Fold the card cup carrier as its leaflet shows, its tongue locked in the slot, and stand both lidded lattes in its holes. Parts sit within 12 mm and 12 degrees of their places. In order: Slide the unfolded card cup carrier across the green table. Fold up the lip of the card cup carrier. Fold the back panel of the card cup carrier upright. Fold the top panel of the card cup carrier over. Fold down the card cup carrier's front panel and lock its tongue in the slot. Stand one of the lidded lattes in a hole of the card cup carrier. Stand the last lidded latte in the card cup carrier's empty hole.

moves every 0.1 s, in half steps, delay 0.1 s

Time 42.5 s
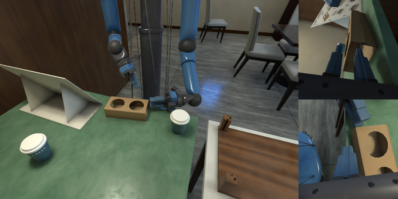C541 R485617409546580461481466408000e441578509 L501627389400501492501600502026e556581459

R499492511 L523446475543478489500
R500490513 L528434469555472486500
R502490514 L532434464564466486500
R501490516 L536440461568460487540
R500490515 L538450460569456490540
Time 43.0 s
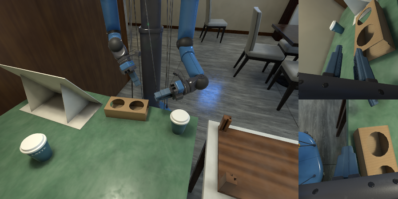C541 R486615412546580461482466408000e440577512 L508611381406522473506587550026e555582474

R500494515 L538464460567454494540
R501496518 L540482461564450495540
R502498519 L540498461562444496540
R502500519 L540508461557440500540
R501504518 L543512460553436500500
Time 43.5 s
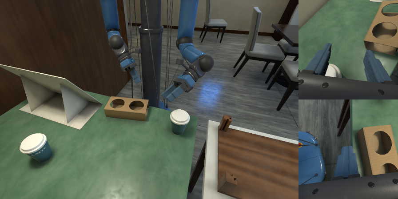C541 R486613417546580461482466408000e438575516 L519606370427551454476543587066e555582477

R500508515 L545514461550434501500
R500510513 L544514463547432504500
R501512512 L539514468540436503500
R502512510 L534514474532444502500
R502508505 L525510481523458502500
